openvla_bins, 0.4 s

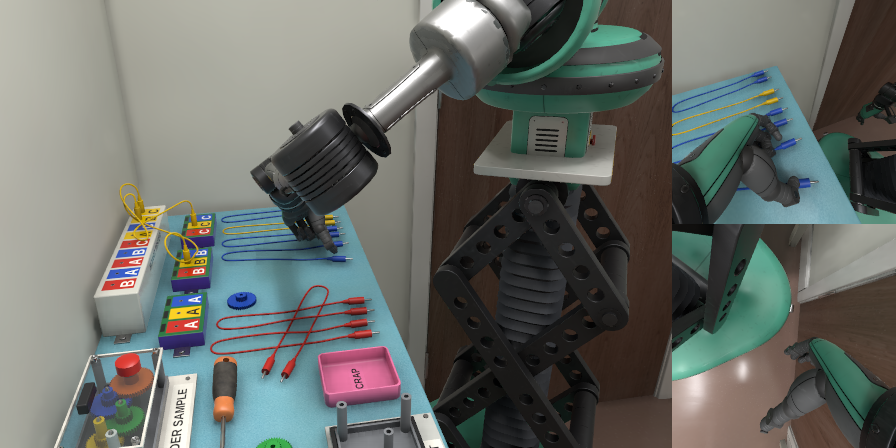R 481 298 1393, 66 75 8, -62 48 63, 96, tips 15 -12 123, 21 106 124, 4 106 125, -13 107 122, -28 104 102. L -9 41 1108, 50 83 25, 13 22 -97, 40, tips 15 -8 117, 15 -83 116, 7 -44 74, -10 -40 66, -22 -39 59. Base. Camera 1319, -3 -91 -42

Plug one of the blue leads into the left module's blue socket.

128 128 128 128 128 128 255 128 128 128 128 128 128 128 128 128 128 128 128 128 128 128 129 133 137 141 126 130 74 129 121 120 129 134 122 128 128 128 128 128 128 128 128 128 128 128 128
